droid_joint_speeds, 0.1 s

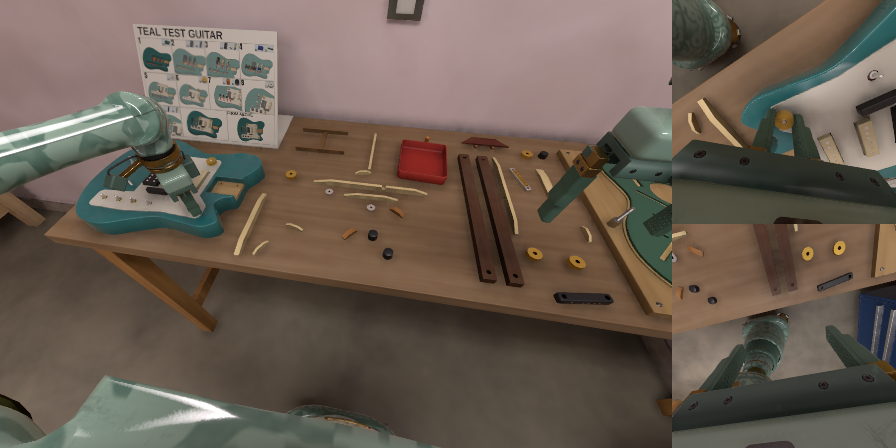R joints 115 61 -88 120 -117 125 -163, 393 -265 1120, 0 0 -100, 0 -100 0, 110. L joints 77 66 -78 96 113 -102 -160, 475 398 922, 0 0 -100, 66 75 0, 24. Torso joints 332. Base. Head 10 52. Camera 142 13 1361, 61 11 -79, 17 -98 0

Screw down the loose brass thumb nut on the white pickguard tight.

[0.00, 0.00, 0.00, 0.00, 0.00, 0.00, 0.00, 0.00, 0.00, 0.00, 0.00, 0.00, 0.00, 0.00, 0.00, 1.00, 0.000, 0.000, 0.000, 0.00, 0.00, 0.00]
